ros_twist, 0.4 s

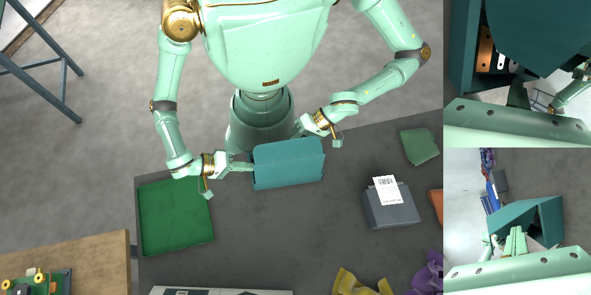R 451 -142 131, 10 90 -43, -4 -43 -90, 0. L 384 3 74, 15 -76 -64, -5 -65 76, 0. Base. Camera 737 -169 941, -42 -5 -91, 18 97 -14

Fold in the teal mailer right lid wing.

right_twist: {linear: {x: 0.043, y: 0.053, z: 0.009}, angular: {x: 0.00, y: 0.00, z: 0.00}}
right_gripper: {position: 0.005}
left_twist: {linear: {x: 0.000, y: 0.000, z: 0.000}, angular: {x: 0.00, y: 0.00, z: 0.00}}
left_gripper: {position: 0.000}
cmd_vel: {linear: {x: 0.000, y: 0.000}, angular: {z: 0.000}}
